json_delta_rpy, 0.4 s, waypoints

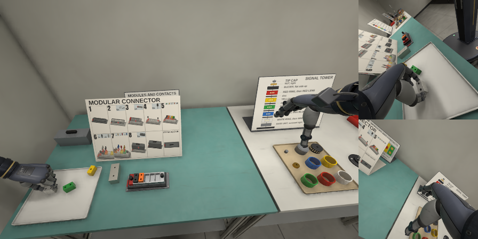R 408 -364 337, 0 0 -100, 100 0 0, 96, tips 15 -12 123, 21 106 124, 4 106 125, -13 107 122, -28 104 102. L 445 491 37, 0 0 -100, -4 100 0, 18, tips 15 -24 124, 14 -69 125, 7 -44 71, -10 -40 64, -21 -39 57. Base. Head -6 43. Camera 133 -8 655, 73 -7 -68, -10 -99 0

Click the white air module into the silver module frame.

{"right": {"position": {"x": 0.1, "y": -0.3, "z": -0.3}}, "left": {"position": {"x": 0.0, "y": -0.5, "z": 21.6}, "grip": 0.03, "thumb": {"thumb_x": 2.0, "thumb_y": -24.0, "thumb_z": -7.0}, "index": {"index_x": 4.0, "index_y": 23.9, "index_z": -8.0}, "middle": {"middle_x": 0.1, "middle_y": 0.0, "middle_z": -4.8}, "ring": {"ring_x": 0.1, "ring_y": 0.0, "ring_z": -4.7}, "little": {"little_x": 0.1, "little_y": -0.8, "little_z": -3.5}}}
